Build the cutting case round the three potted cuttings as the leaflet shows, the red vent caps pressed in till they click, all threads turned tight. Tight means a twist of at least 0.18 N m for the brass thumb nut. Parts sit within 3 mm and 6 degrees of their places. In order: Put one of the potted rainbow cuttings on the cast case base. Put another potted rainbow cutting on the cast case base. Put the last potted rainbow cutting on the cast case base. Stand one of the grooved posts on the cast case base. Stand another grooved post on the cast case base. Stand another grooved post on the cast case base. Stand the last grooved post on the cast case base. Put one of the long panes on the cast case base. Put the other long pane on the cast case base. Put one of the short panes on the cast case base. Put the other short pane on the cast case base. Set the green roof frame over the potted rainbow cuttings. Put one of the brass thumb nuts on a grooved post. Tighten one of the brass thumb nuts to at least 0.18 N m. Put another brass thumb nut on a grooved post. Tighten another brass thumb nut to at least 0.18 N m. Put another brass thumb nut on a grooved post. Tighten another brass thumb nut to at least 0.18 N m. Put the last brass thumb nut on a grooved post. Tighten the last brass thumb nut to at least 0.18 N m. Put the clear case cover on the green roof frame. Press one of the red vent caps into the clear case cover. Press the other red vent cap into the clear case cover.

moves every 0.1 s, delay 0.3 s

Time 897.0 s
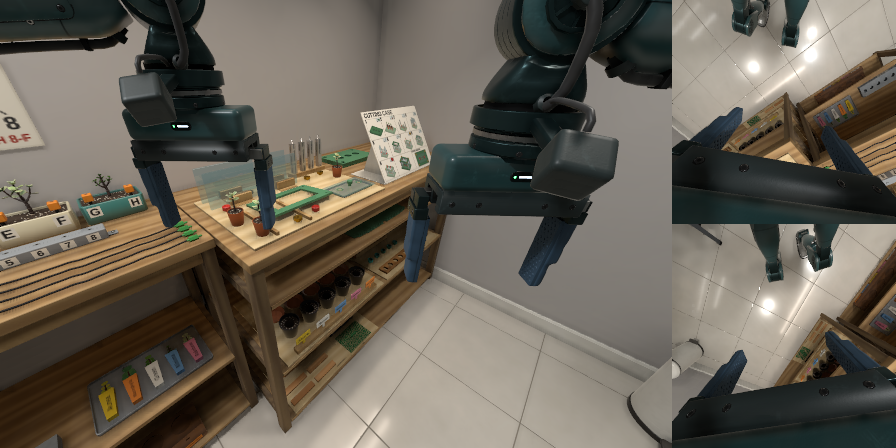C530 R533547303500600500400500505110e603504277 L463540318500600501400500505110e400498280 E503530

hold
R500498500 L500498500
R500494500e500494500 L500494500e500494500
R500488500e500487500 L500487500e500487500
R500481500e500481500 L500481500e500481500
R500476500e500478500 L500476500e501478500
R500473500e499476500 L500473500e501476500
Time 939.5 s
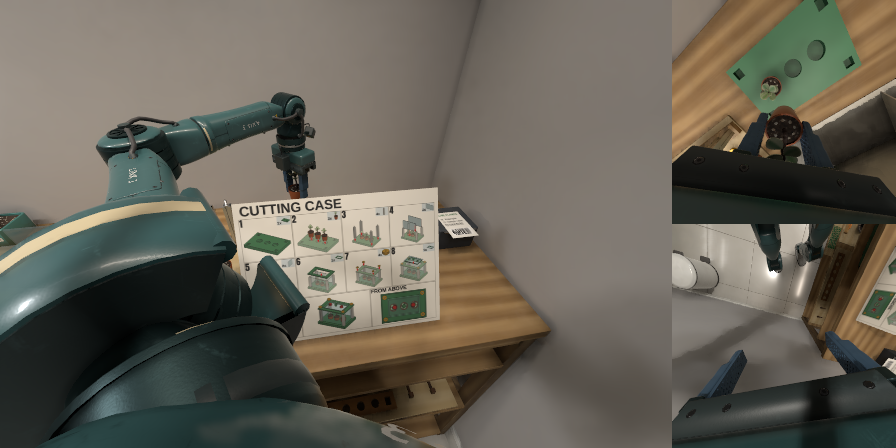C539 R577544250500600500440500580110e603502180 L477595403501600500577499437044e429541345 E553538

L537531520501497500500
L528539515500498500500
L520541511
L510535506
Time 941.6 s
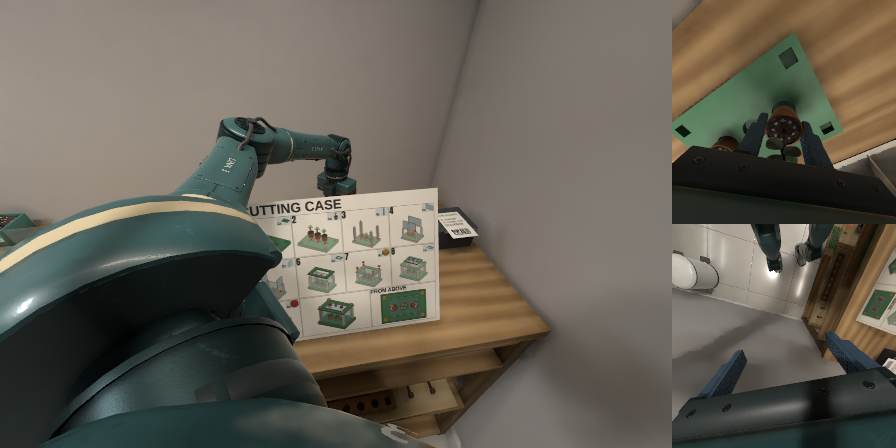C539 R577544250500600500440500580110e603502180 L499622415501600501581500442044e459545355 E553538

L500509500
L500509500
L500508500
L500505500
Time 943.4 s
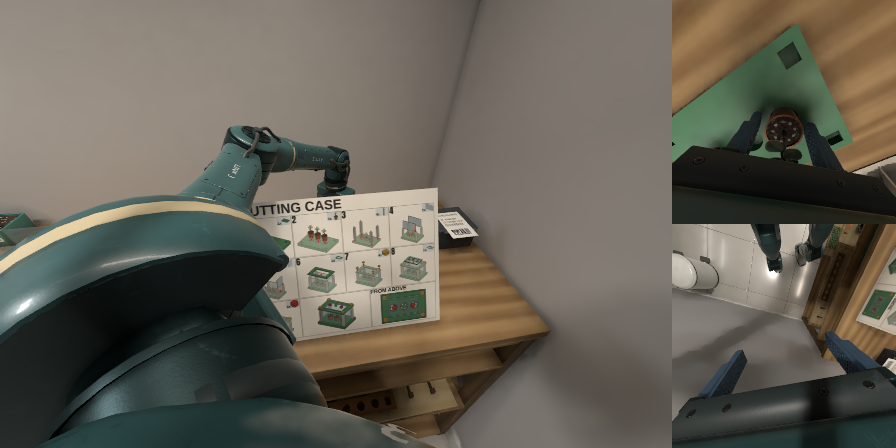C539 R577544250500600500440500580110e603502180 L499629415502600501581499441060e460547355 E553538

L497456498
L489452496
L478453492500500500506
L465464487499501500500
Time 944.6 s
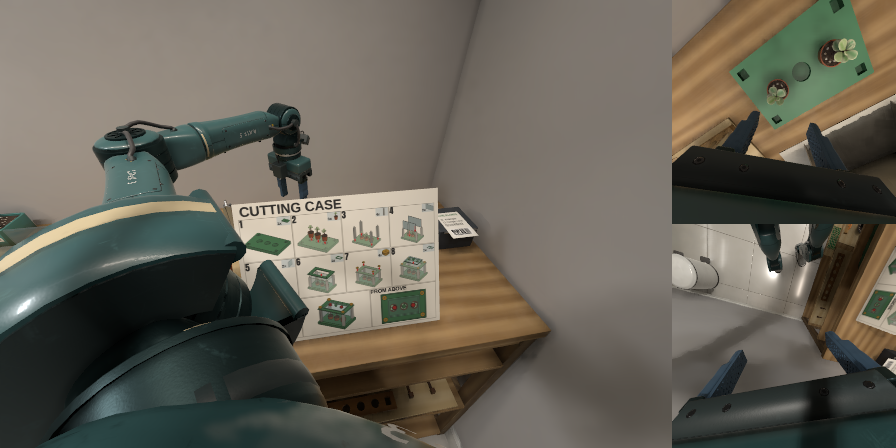C539 R577544250500600500440500580110e603502180 L464599399502600502580500440066e419546338 E553538

L459501460499502500500e470521456
L461502457e473514455
L463503455e474504452
L465506455499501501500e475494449
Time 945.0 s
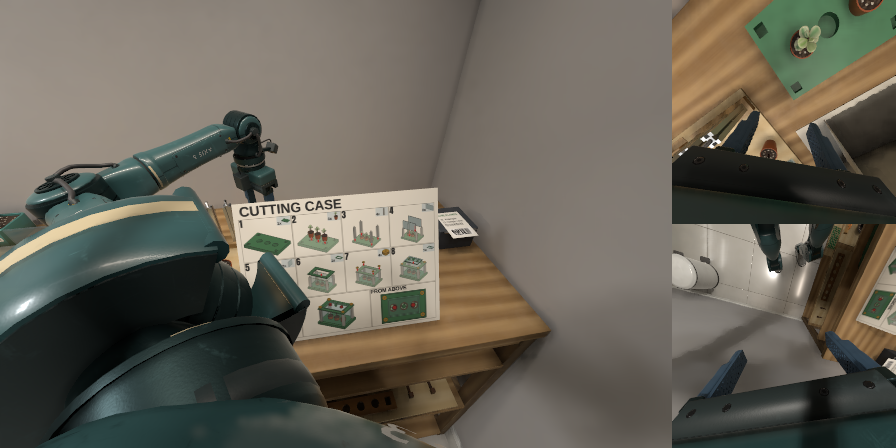C539 R578544250500600500440500580110e603502180 L444600382502600502578499438066e405556321 E553538

L467509458
L476514469499501500500
L485516481
L494511492
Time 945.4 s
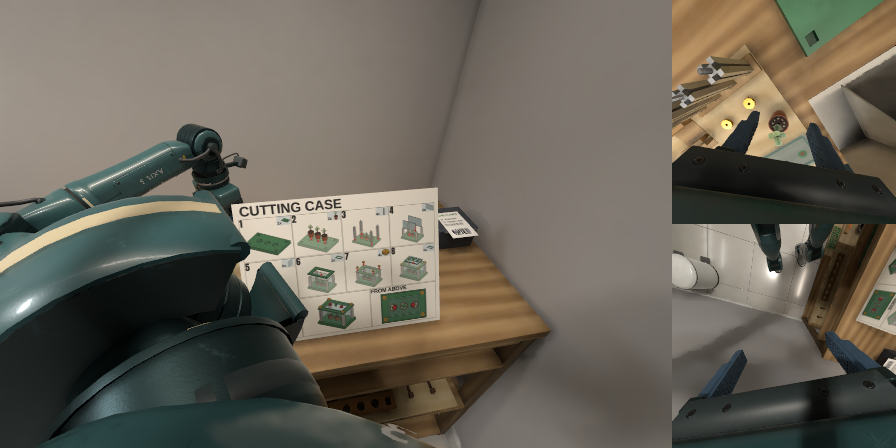C539 R577544250500600500440500580110e603502180 L431603366501600502578500437066e395557300 E553538

hold
L500501500
hold
L500501500
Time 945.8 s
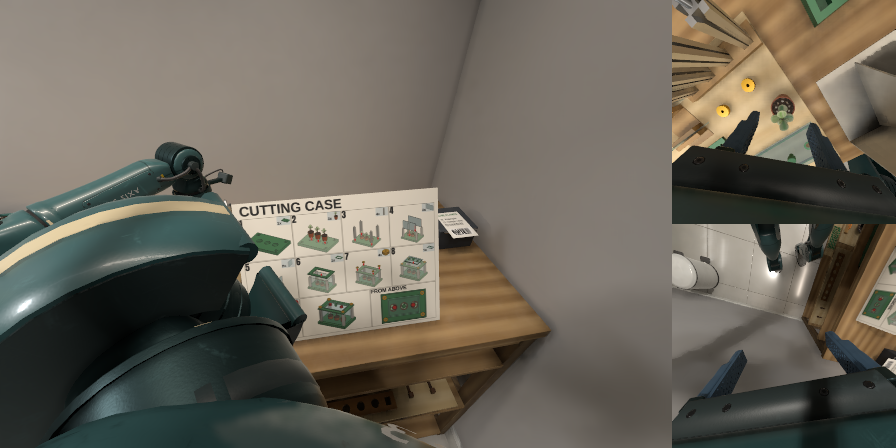C539 R577544250500600500440500580110e603502180 L427607361502600501577499437066e393557294 E553538

L499508500500500501500
L498517499500499501500
L498528499500499501500e501507498
L499534499e502510499
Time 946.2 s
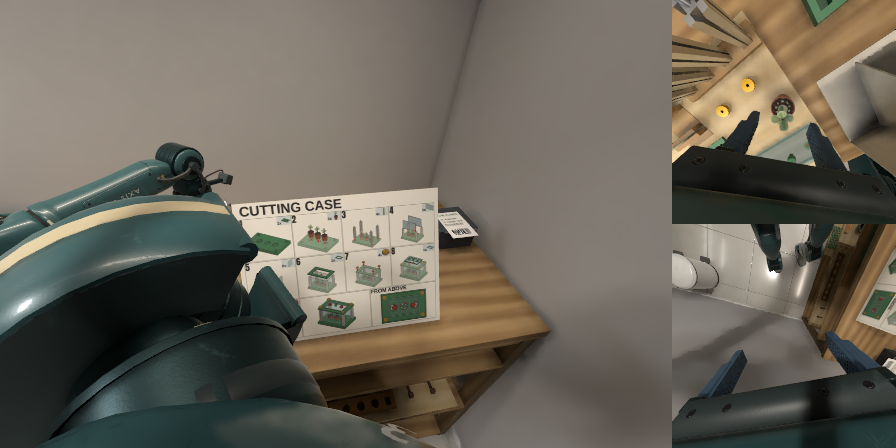C539 R577544250500600500440500580110e603502180 L427608361501600501577500437066e393557294 E553538

L499534500e502508500
L499528500e501505500
L500521500e501505500
L500514500
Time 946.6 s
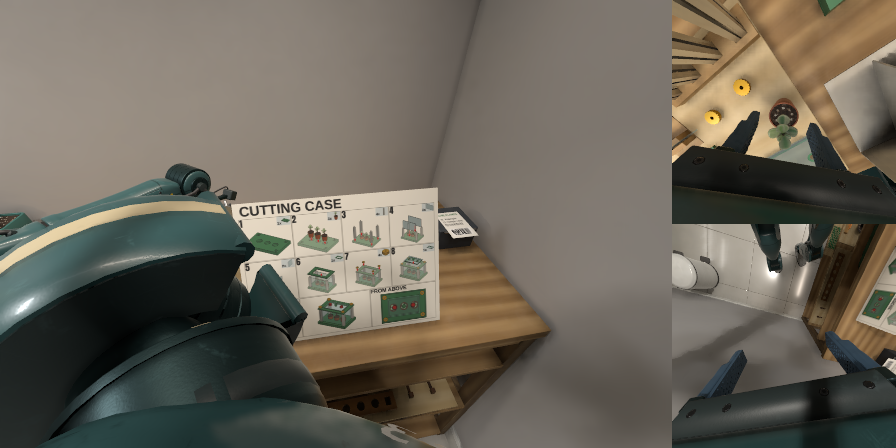C539 R577544250500600500440500580110e603502180 L427621361500600501578500438066e394560293 E553538

L501507501
L500503500
hold
L500500500500500500497
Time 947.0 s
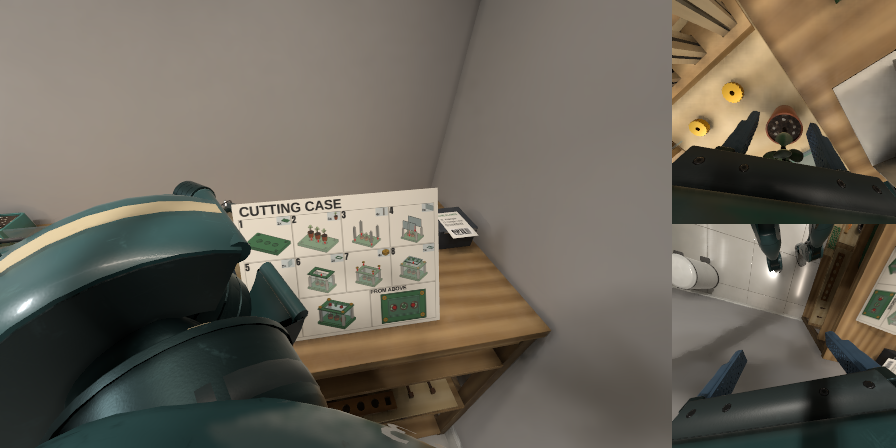C539 R578544250500600500440500580110e603502180 L427628361501600501578500438066e394561294 E553538

hold
hold
L500500500500500500497
hold
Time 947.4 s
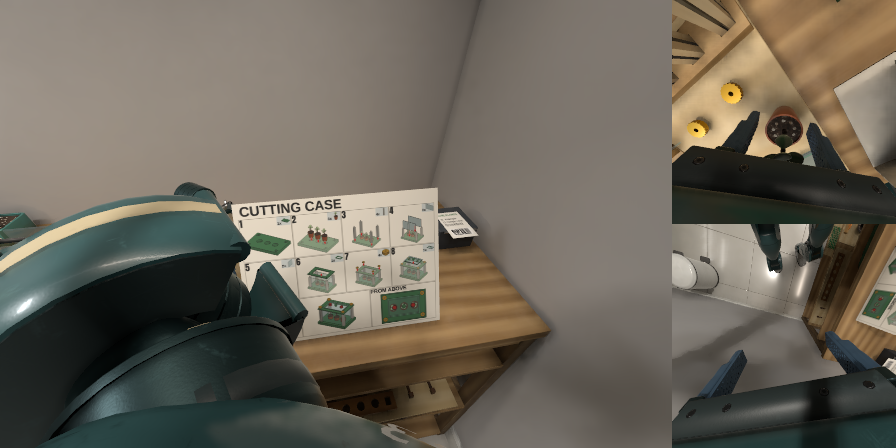C539 R577544250500600500440500580110e603502180 L427628361501600501578500437063e394561294 E553538

L500500500500500500497
hold
L500500500500500500497
hold
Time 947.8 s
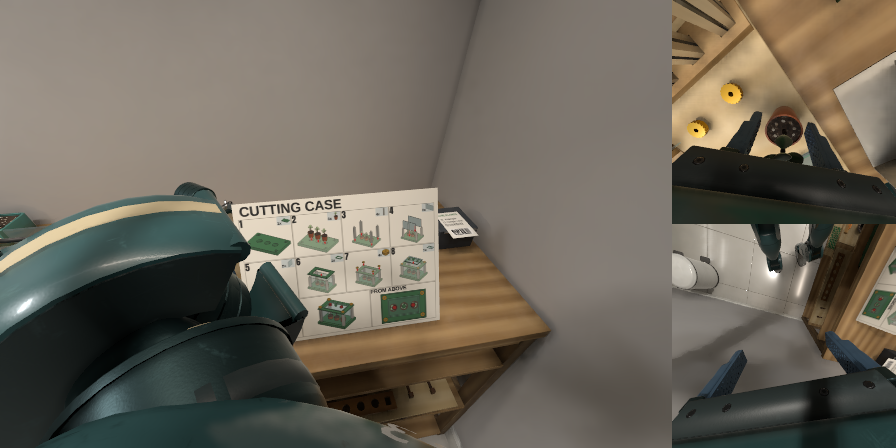C539 R577544250500600500440500580110e603502180 L427628361501600501578500437057e394561294 E553538

L500500500500500500497
hold
L500500500500500500497
hold
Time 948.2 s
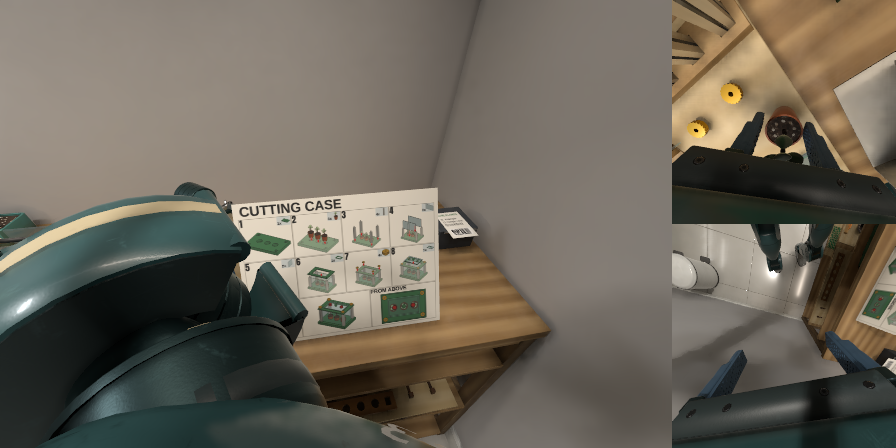C539 R577544250500600500440500580110e603502180 L427628361501600501578500437051e394561294 E553538

L500500500500500500497
hold
L500500500500500500497
hold
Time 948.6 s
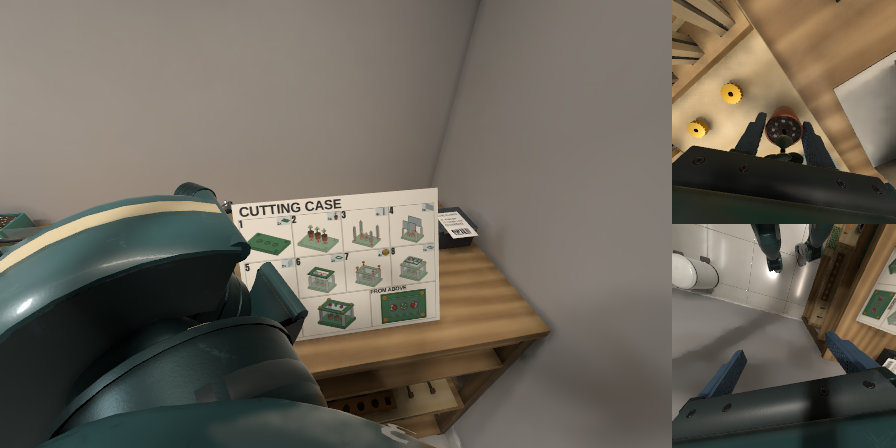C539 R577544250500600500440500580110e603502180 L427628361501600501578500437045e394561294 E553538

L500500500500500500497
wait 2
L500491500500500500497
L502482503
L510475512500501500500
L519471524500503500500e506496527
L525471533500503500500e511496538
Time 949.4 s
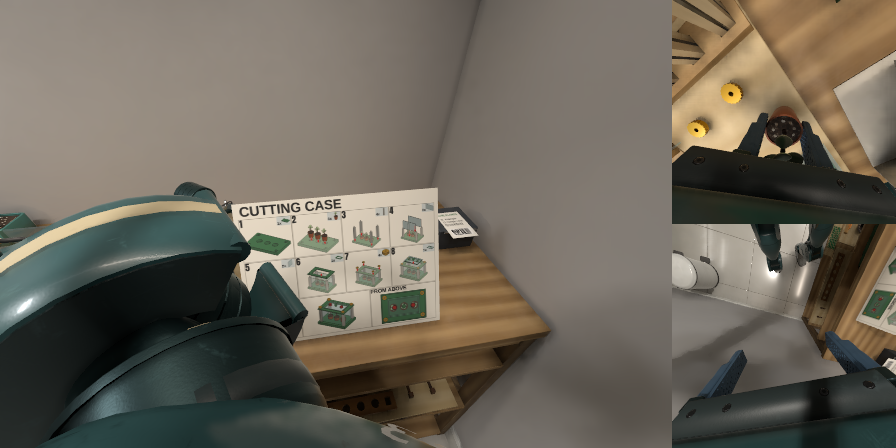C539 R577544250500600500440500580110e603502180 L427626361501600501578500438044e394560294 E553538

L528473538500503500500e516493545
L530475539500504500500e519489546
L531476540500504500500e522487545
L531478540500504500500e526486545
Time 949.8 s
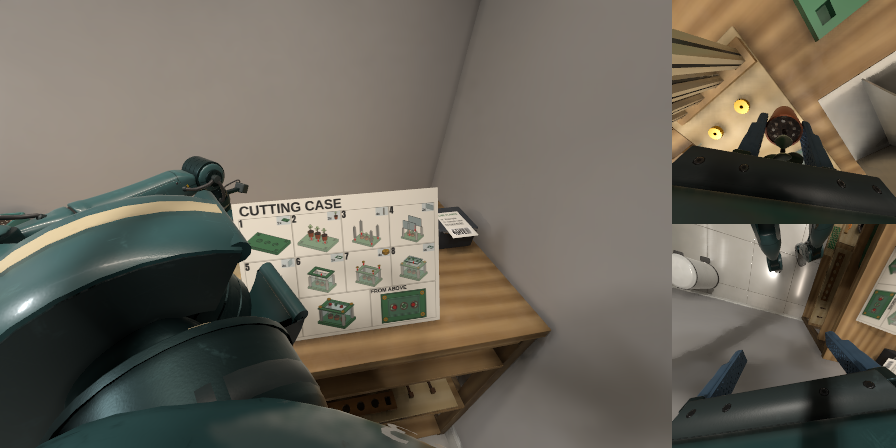C539 R577544250500600500440500580110e603501180 L435614371501600501576500435044e398557308 E553538

L531479540500504500500e528484542
L532479540500504500500e531483539
L533479539501504500500
L534478538501504500500
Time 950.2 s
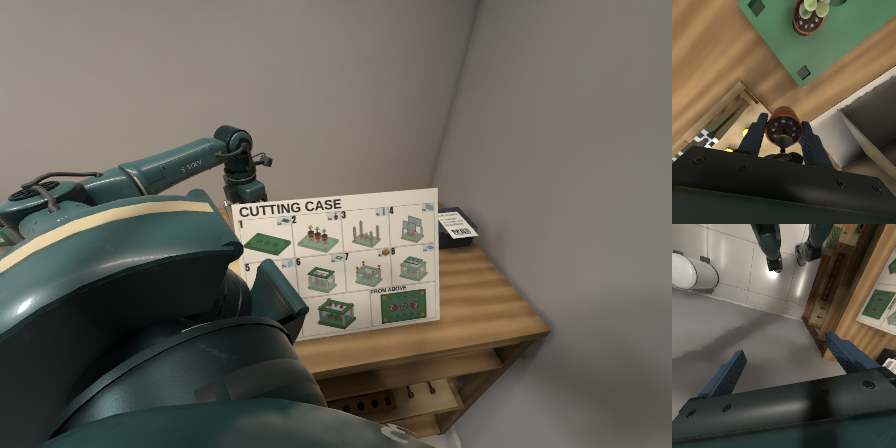C539 R577544250500600500440500580110e603502180 L447604388501600500572500431044e408552327 E553538

L536479536500504500500
L540479532500504500500
L542482525501503500500
L541499513501503500500
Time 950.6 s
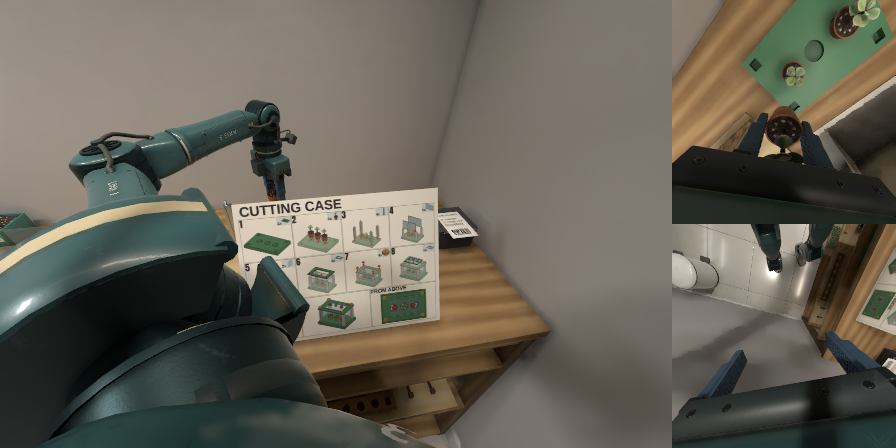C539 R577544250500600500440500580110e603502180 L461595404501600500568499427044e424543342 E553538

L536520504
L524540499500501500500
L513550499
L505553499
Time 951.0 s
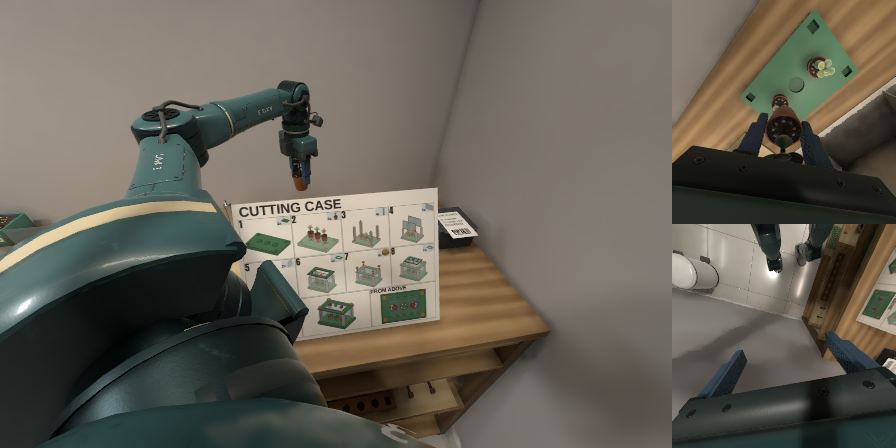C539 R577544250500600500440500580110e603502180 L479593413501600500564500423044e439538350 E553538

L502550500
L501539500e508506503
L500527500
L500513500
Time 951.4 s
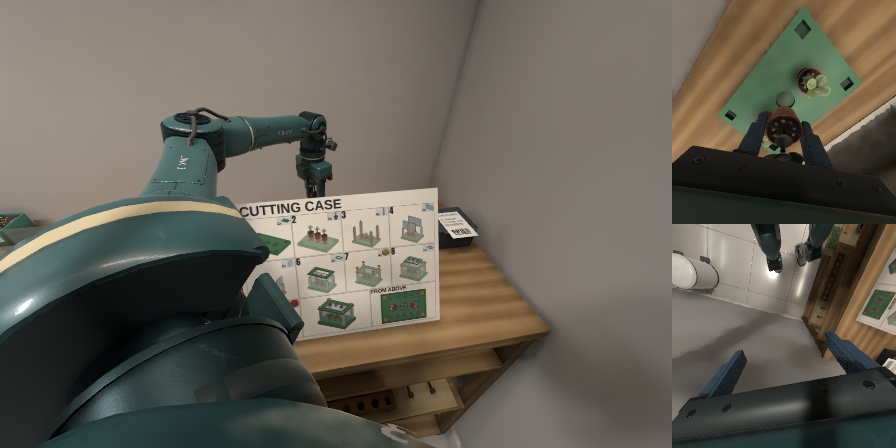C539 R577544250500600500440500580110e603502180 L483612412501600500564499423044e443543351 E553538

hold
hold
hold
L502504500500501499500
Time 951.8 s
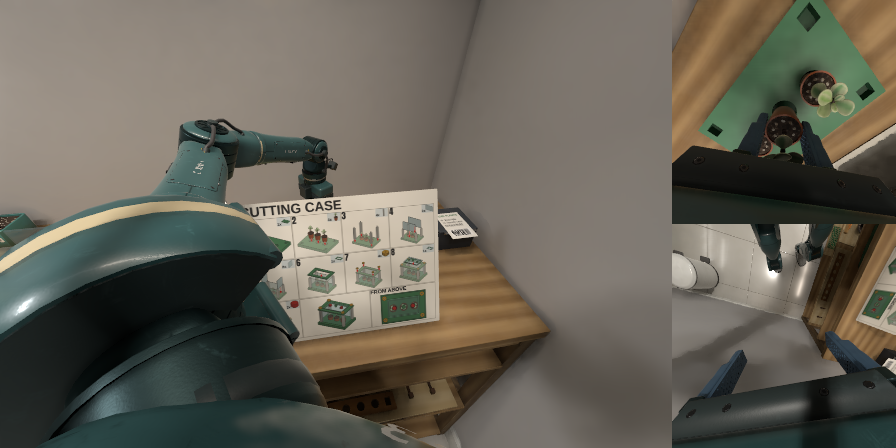C539 R577545250500600500440500580110e603502180 L484622412501600500564499423044e445544352 E553538

L503508500
L502510500
L500510500
L500510500
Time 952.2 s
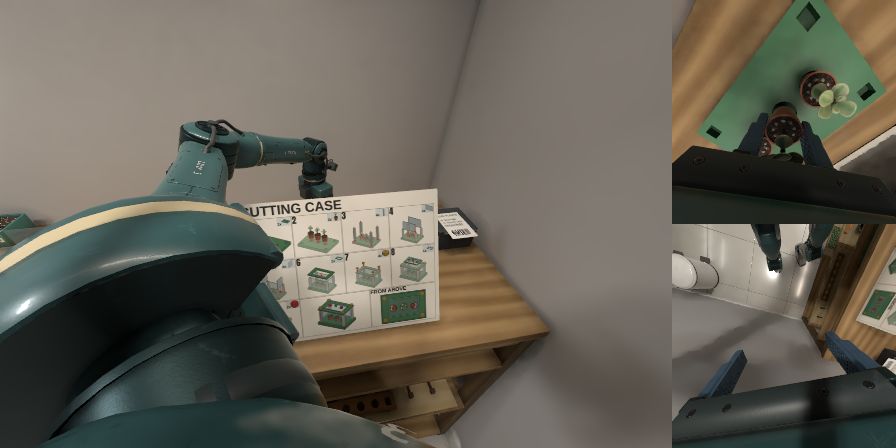C539 R578545250500600500440500580110e603502180 L484624413502600500564499423044e446545352 E553538

L500510500
L500506500
L500502500
hold
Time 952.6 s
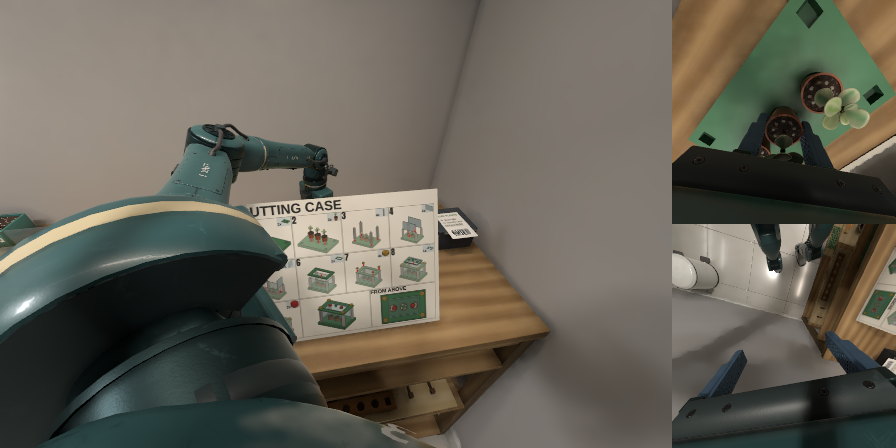C539 R577544250500600500440500580110e603502180 L484628413502600500564499423044e447546353 E553538

hold
L500500500500500500516
hold
hold
hold
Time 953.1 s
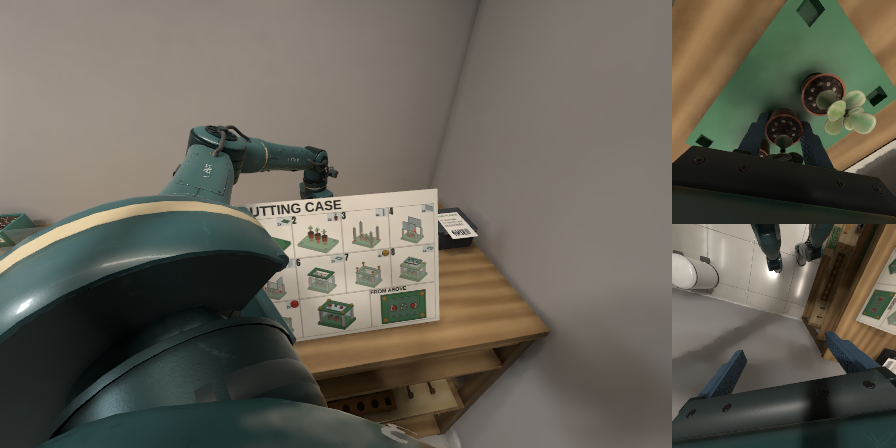C539 R577545250500600500440500580110e603502180 L484628413502600500564499423047e448547353 E553538

hold
hold
L500490500
L500479500
L500466500
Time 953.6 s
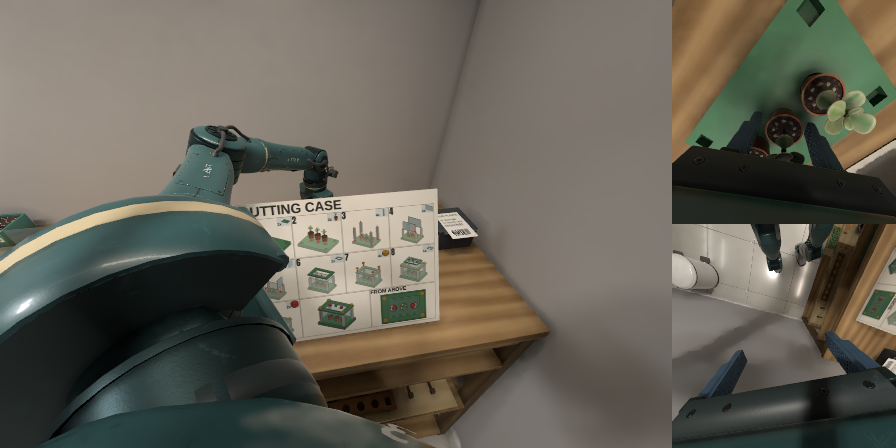C539 R577545250500600500440500580110e603502180 L484628413502600500564499423060e448547353 E553538

L498459499500498500500
L491453497499493501500
L483452495498487502500
L472457493498479502500
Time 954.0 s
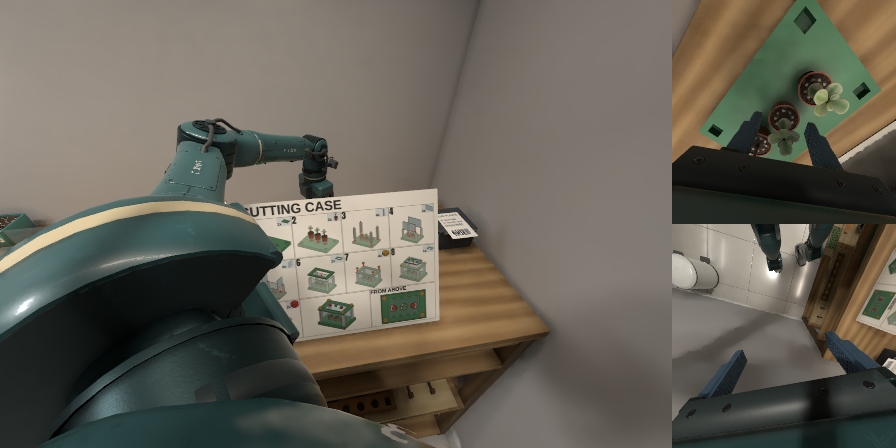C539 R577545250500600500440500580110e603502180 L484616412502600500564499423060e443543351 E553538

L464464490497472502497
L459473488496468503500
L458480488495467503497
L458486488495466502500
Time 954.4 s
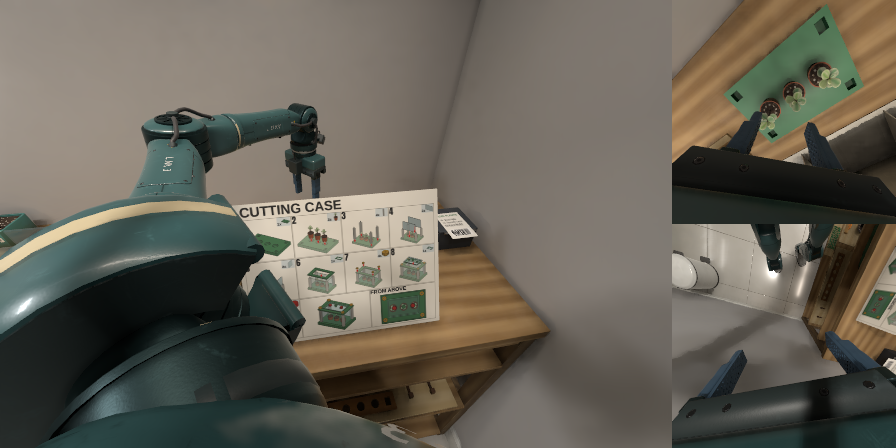C539 R577545250500600500440500580110e603502180 L473598409500600498583499444058e433541347 E553538

L458490488495466501497
L458492488495467501500e480510487
L458494488495467500497e482511486
L459495488495467500500e484511486
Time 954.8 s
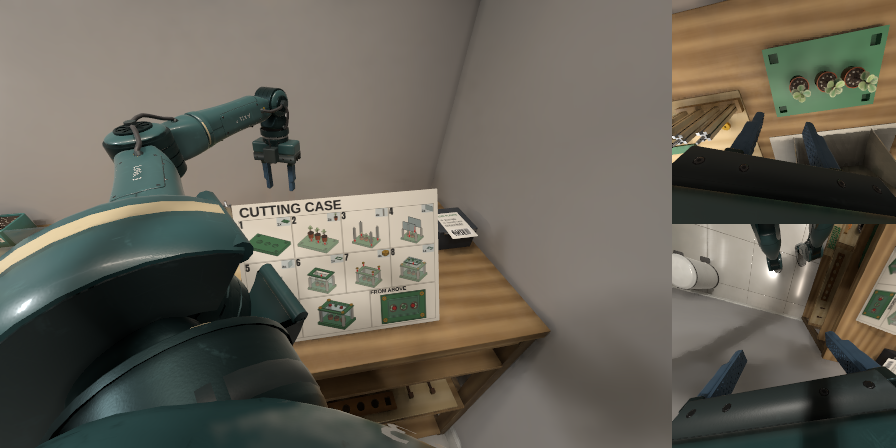C539 R577545250500600500440500580110e603502180 L456592404500600491599499489052e424543342 E553538

L459496488495467499497e484510486
L460498488496467499500e485512487
L459500489496466498497e485511485
L460500489496466498500e485505485
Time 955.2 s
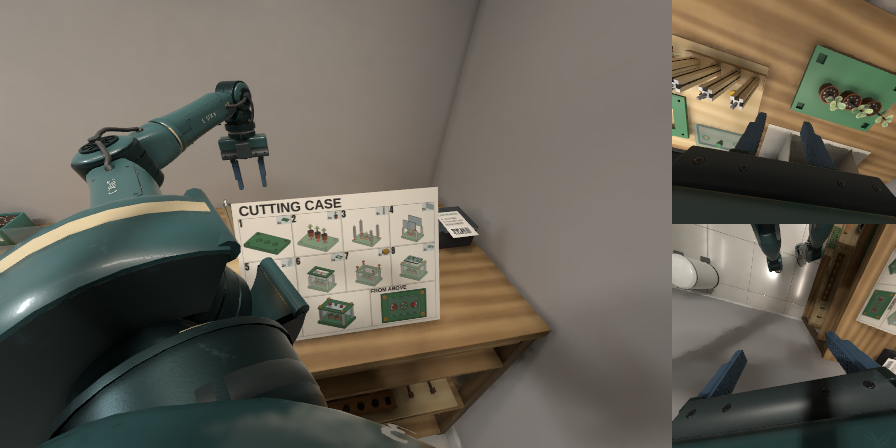C539 R577544250500600500440500580110e603501180 L439588399507599485593498536046e417547336 E553538

L460500489496467497497e484498484
L460500490497467497500e484495483
L460500491498467496500e484492483
L460500491498467496500e485490481
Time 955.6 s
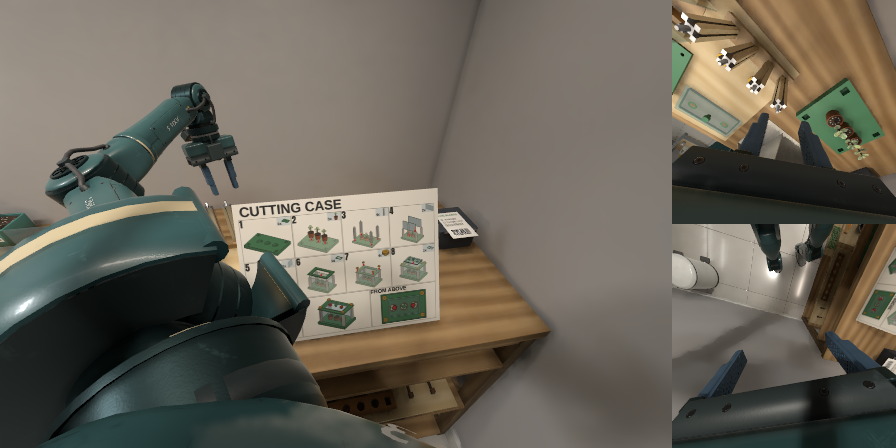C539 R578544250500600500440500580110e603502180 L422589395519597485566499575040e410549329 E553538

L459501491499467496500e485492481
L459503492499467496500e488499482
Re499500500 L461506492500468496500e490505484
L469509494500474497500e492506487
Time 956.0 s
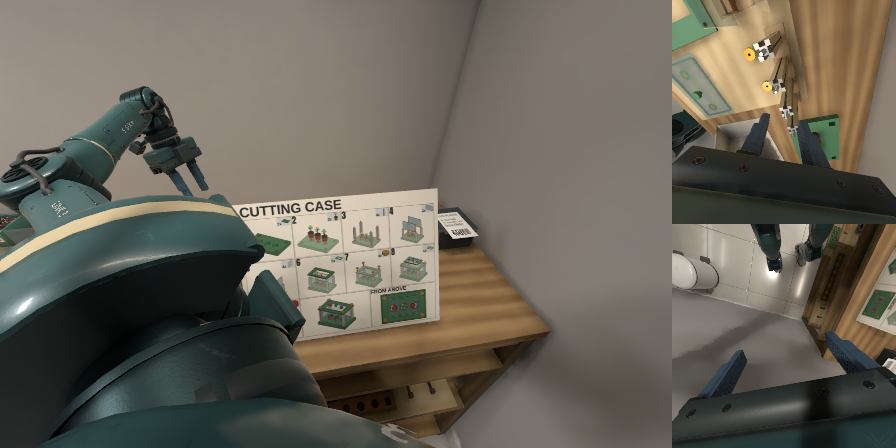C539 R578544250500600500440500580110e603501180 L403589391531595495517499598040e404546322 E553538

L478512496500482498500e495505491
L489509498500491499500
hold
L500500500
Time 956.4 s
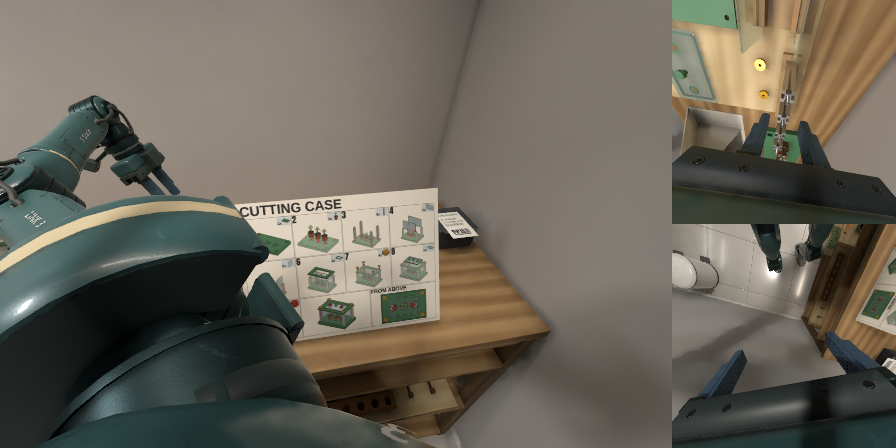C539 R578544250500600500440500580110e603501180 L392592388535594505486500599040e401548316 E553538

hold
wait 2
L502509501
L502519501500501501500
L502526501
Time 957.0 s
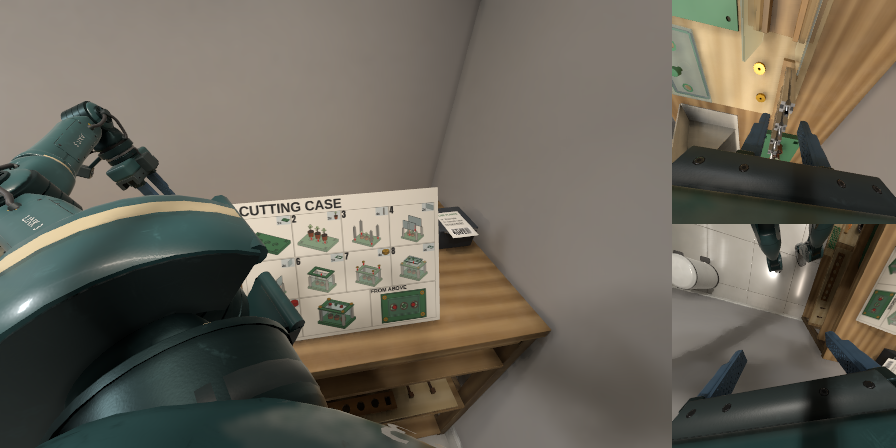C539 R577544250500600500440500580110e602501180 L391593388535593506483500599040e400548316 E553538

L500528500
L500524500
L500517500
L500508500
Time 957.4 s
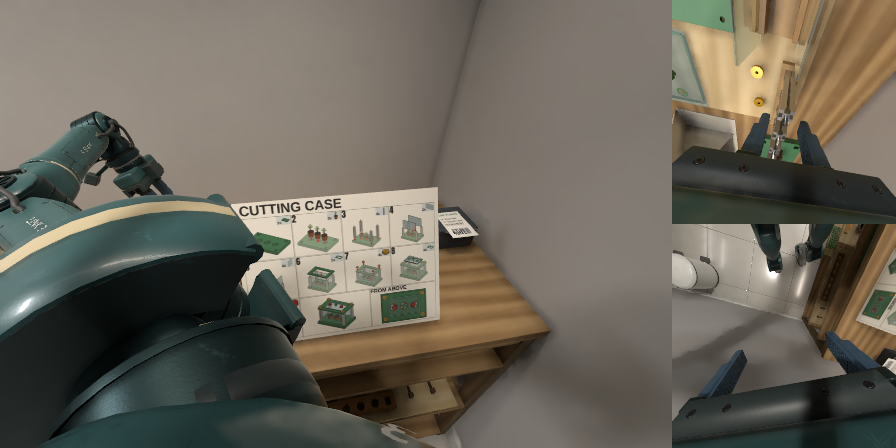C539 R577544250500600500440500580110e602501180 L392601389534594506484500599040e401551316 E553538

hold
hold
L500500500500500500460
hold
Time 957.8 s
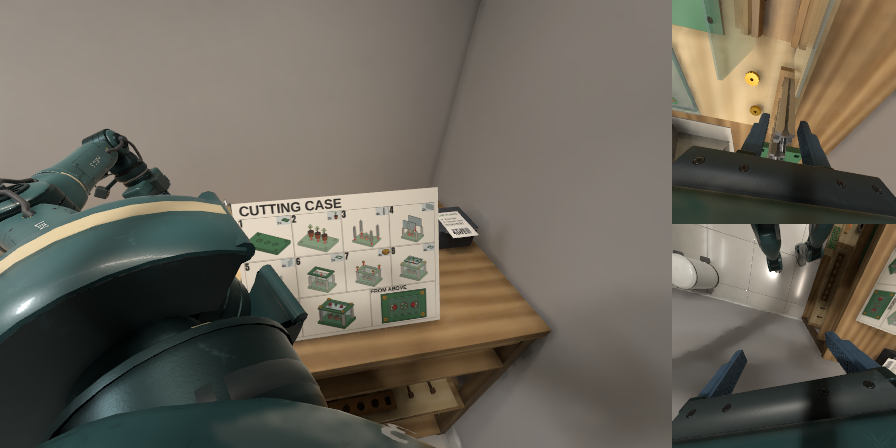C539 R577544250500600500440500580110e602501180 L392607389534594506484500599040e401553316 E553538

L500500500
hold
hold
hold
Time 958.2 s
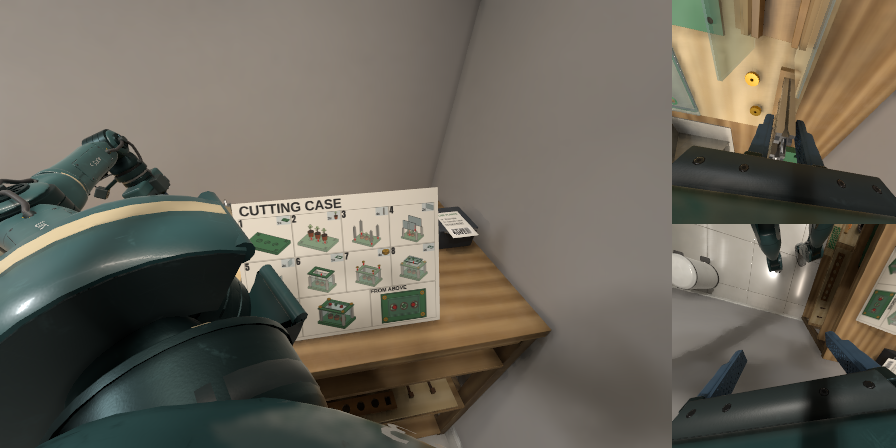C539 R577544250500600500440500580110e602501180 L392607389534594506484500599020e401553316 E553538

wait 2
L500492500
L500482500
L500473499e499494498
L501466499
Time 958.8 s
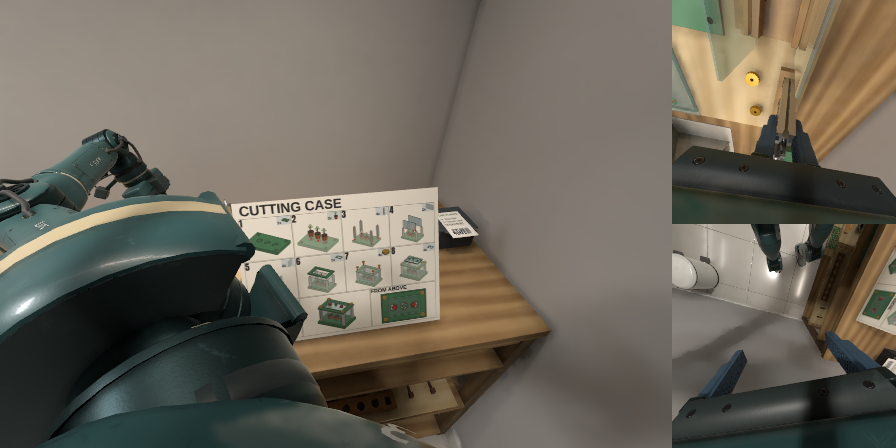C539 R578544250500600500440500580110e603501180 L392606389535594506484500599020e401552316 E553538

L503457499500501500500
L505449497500504500500
Re500500499 L510446493500508500500e499475499
L516448489500512500500e498470494
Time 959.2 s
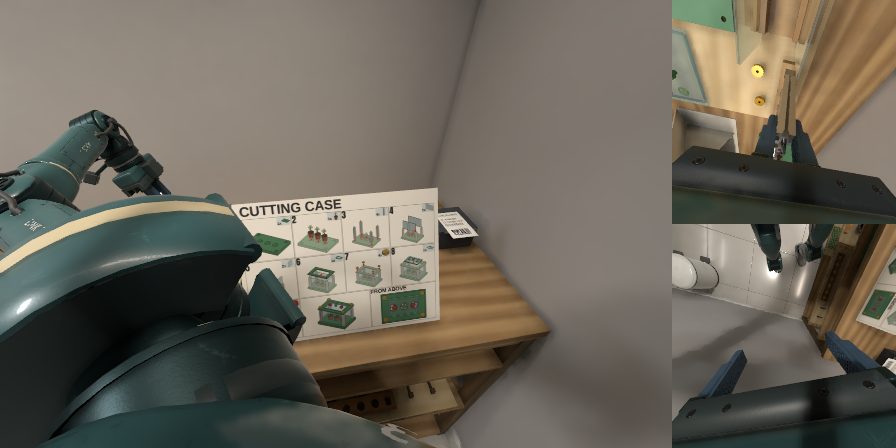C539 R578544250500600500440500580110e603501180 L392593388534594506484499599020e400548315 E553538

L526457482500519500500e495468490
L535468477500526499500e495470485
L539483479499532499500e500470489
L538494484499534499500e504473497
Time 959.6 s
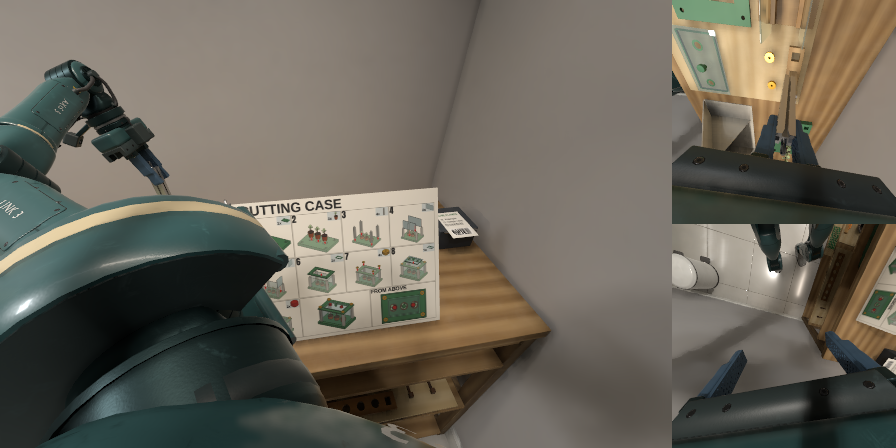C539 R577544250500600500440500580110e602501180 L398572383534594501501499600020e399537313 E553538

L536499492499535500500e509475507
L533500499500535500500e513477514
L531500504500535499500e518478521
L530500507499535499500e522480524
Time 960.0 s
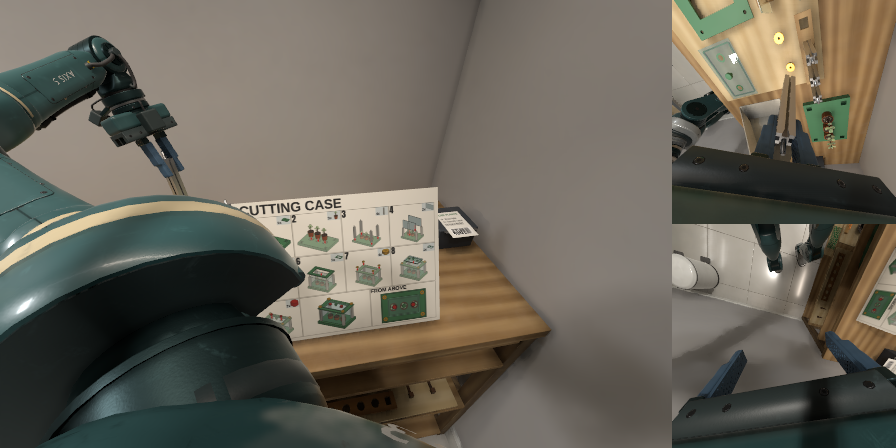C539 R577544250500600500440500580110e602501180 L414567377530594485547499588020e400525311 E553538

L529500509499534500500e524482525
L528500510500534500500e524485524
L527499512500535499500e526486523
L526499513500535499500e527489523
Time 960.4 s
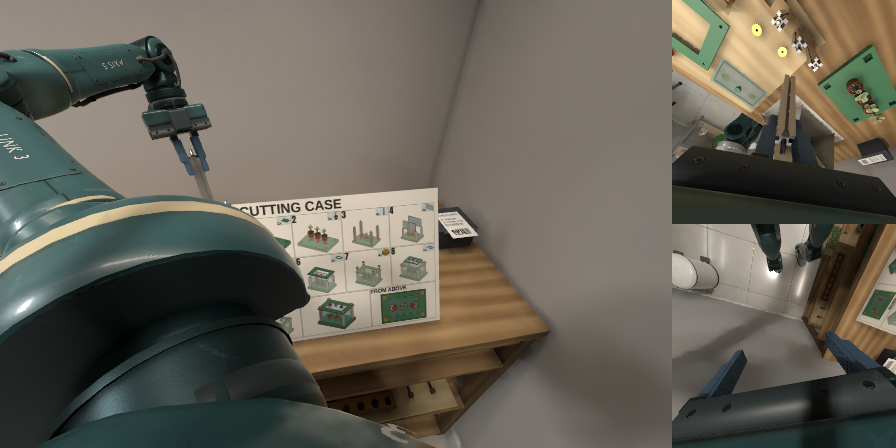C539 R577544250500600500440500580110e602501180 L428567380517594470587500550020e409517321 E553538

L525500514500535500500e528491522
L525500515500535500500e528493520
L525499516500535500500e530491519
L525499517500534500500e529494518
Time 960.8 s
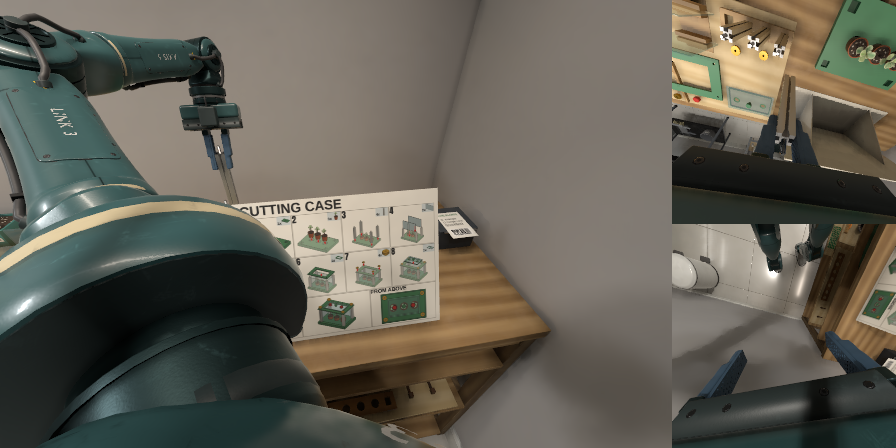C539 R578544250500600500440500580110e602501180 L437566385503594466600500507020e420512330 E553538

L525499518500535500500e527497516
L525499519500535499500e526499515
L525499520500535499500
L525499521501535500500
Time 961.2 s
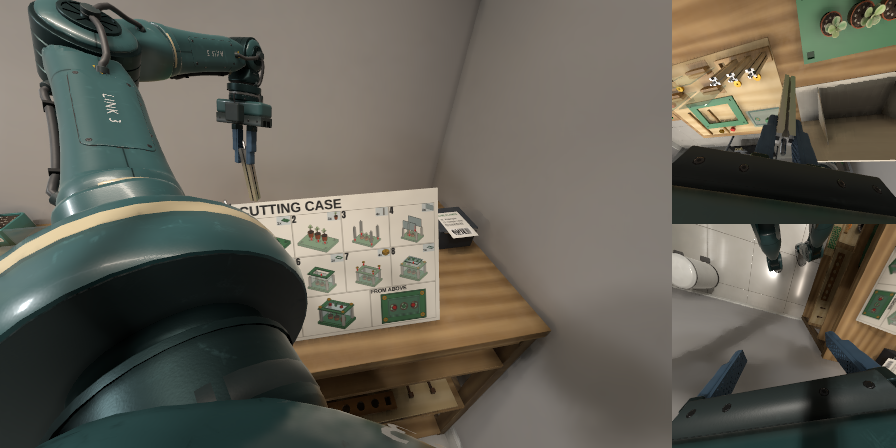C539 R577544250500600500440500580110e602501180 L448566392485594469591500458020e432510338 E553538

L526499521501535500500
L526499521500535500500
L526499521500535499500
L526500522500535499500
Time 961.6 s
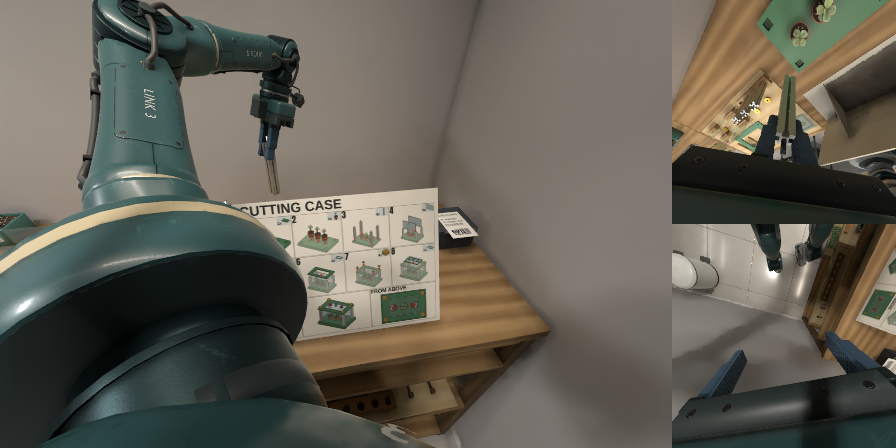C539 R577544250500600500440500580110e602501180 L459566400472594480559501419020e443509343 E553538

L527501522500535499500
L527502523500535500500
L528503522500535500500
L528504522500535500500
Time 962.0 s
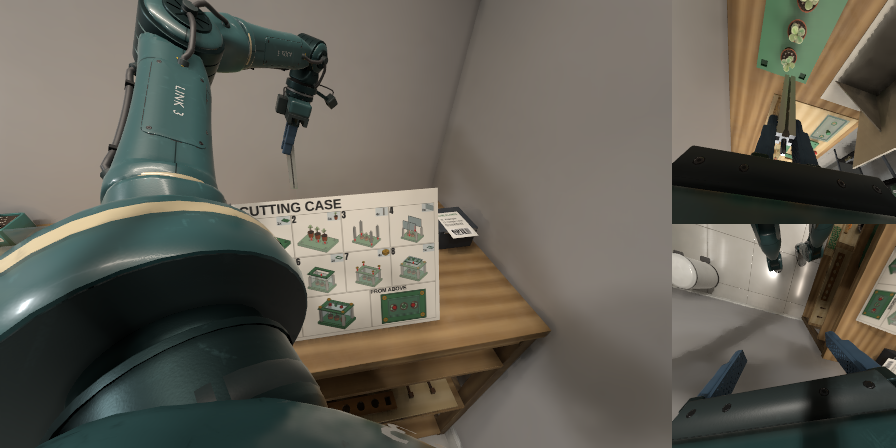C539 R577544250500600500440500580110e602501180 L470566409467594496512500401020e453508346 E553538

L528506522501535499500
L528508522501535499500
L529510521500535500500
L530511521500535500500
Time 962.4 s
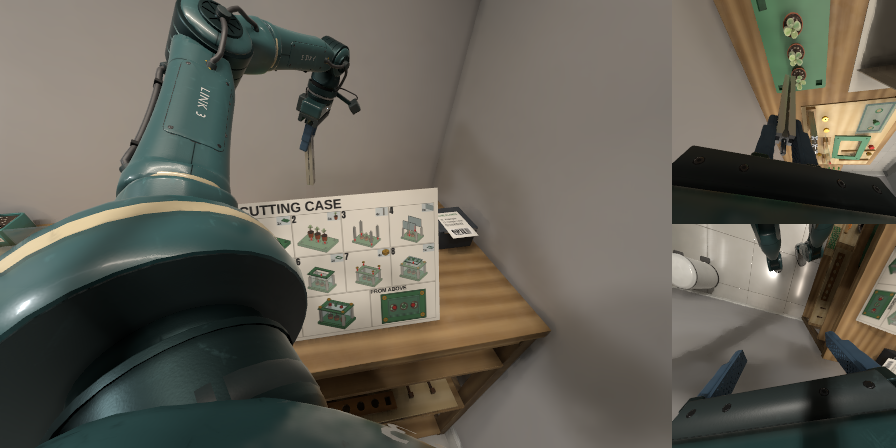C539 R577544250500600500440500580110e602501180 L481568418469594513463500407020e460509347 E553538

L530515521500535500500
L529520521500534500500
L528529520500533499500
L527536519500532499500
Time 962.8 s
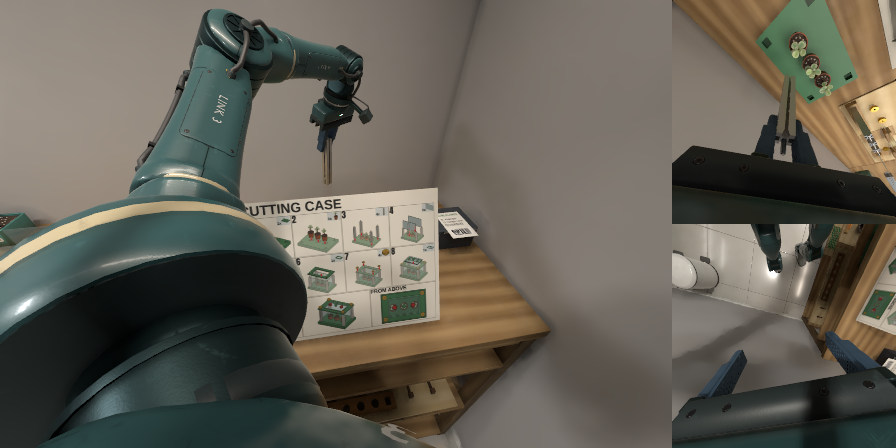C539 R577544250500600500440500580110e602501180 L494573427479594526423500437020e466513349 E553538

L521542515500525500500
L515544510500517500500
L508536505500509500500e516513501
L504524501500504499500e520499498
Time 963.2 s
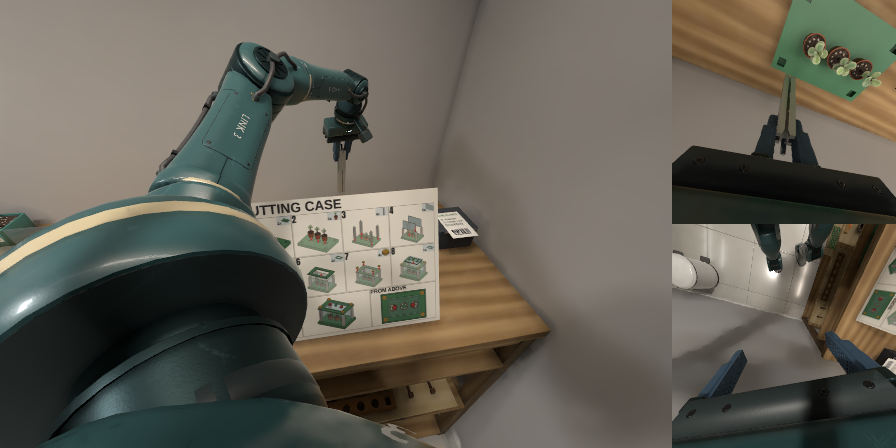C539 R577544250500600500440500580110e603501180 L505587435492594533403501475020e472523353 E553538

L502515499e526492495
L500508500501500500500e523493495
Le513496497
hold
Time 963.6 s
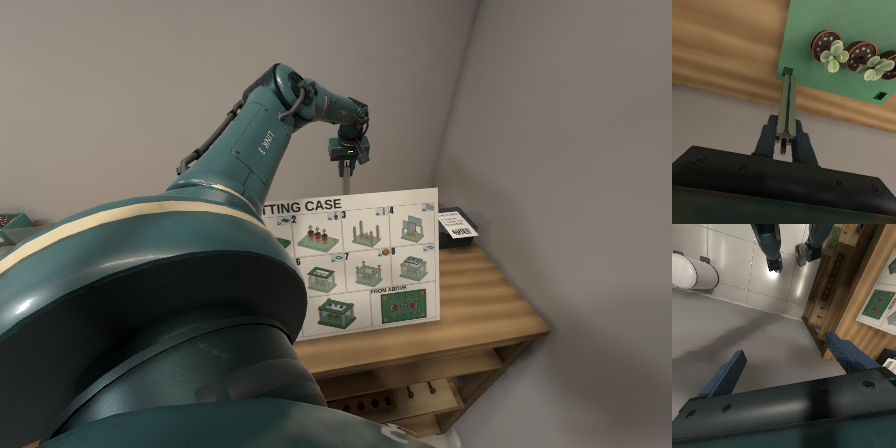C539 R578544250500600500440500580110e603501180 L508599436496594533401501484020e480525352 E553538

hold
hold
hold
hold
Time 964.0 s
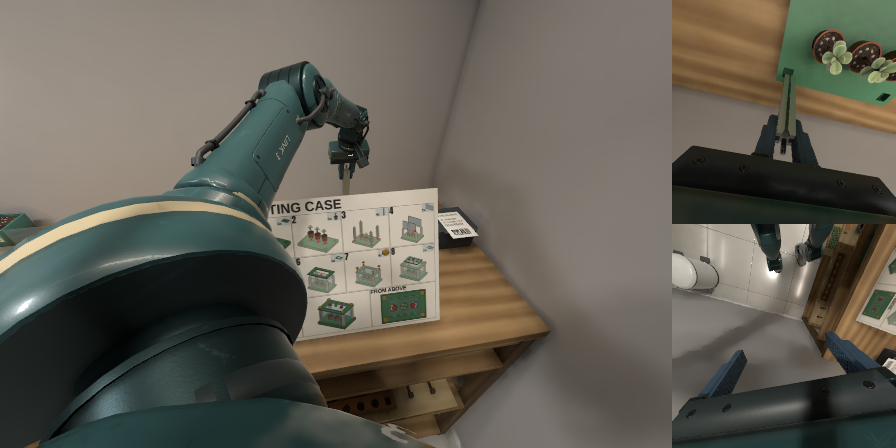C539 R577544250500600500440500580110e603501180 L507600436495594534401501483020e483524351 E553538

hold
L500500499
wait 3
L498500501 B500500499
L493500501500499500500 B500500496
